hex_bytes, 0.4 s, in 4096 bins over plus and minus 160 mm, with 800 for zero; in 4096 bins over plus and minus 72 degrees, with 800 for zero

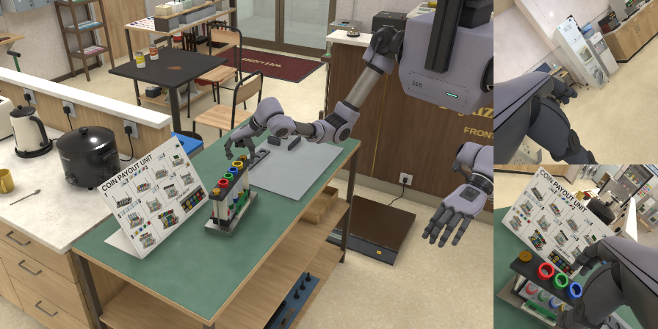R -42 825 1350, -1 100 -2, -93 0 38, 67, tips 14 6 124, 24 87 125, 5 88 126, -11 40 66, -27 37 59. L 468 749 844, -28 94 -18, 72 33 61, 96, tips 15 12 123, 26 -105 124, 5 -106 125, -16 -106 122, -40 -102 103. Base. Camera 1116, -1 53 84, 100 3 0

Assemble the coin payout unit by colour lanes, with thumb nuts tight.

7E88088008008008004E9800800800800800800800800800800800800800800800800800800800800800000800800800800800800800800800800800800800800800800800800
